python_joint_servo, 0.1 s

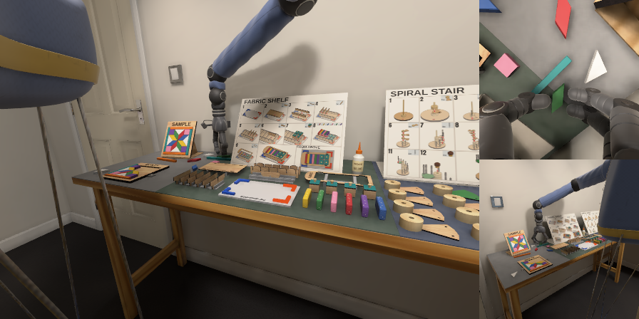R joints 85 43 -112 94 -65 -6 123, 763 -304 19, 0 0 -100, 95 30 0, 26, tips 0 -25 159, 15 24 161, -15 23 161. Torso joints 785. Camera -227 -426 254, 96 4 -26, 2 -100 -5
arm.servo_j([1.488, 0.751, -1.947, 1.642, -1.139, -0.098, 2.145])
arm.gripper.move(0.026)
arm.move_thumb(0.000, -0.025, 0.159)
arm.move_index(0.015, 0.024, 0.161)
arm.move_middle(-0.015, 0.023, 0.161)
torso.move(0.785)

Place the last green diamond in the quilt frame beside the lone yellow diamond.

arm.servo_j([1.483, 0.751, -1.947, 1.640, -1.135, -0.102, 2.143])
arm.gripper.move(0.022)
arm.move_thumb(0.000, -0.023, 0.158)
arm.move_index(0.015, 0.022, 0.160)
arm.move_middle(-0.015, 0.022, 0.160)
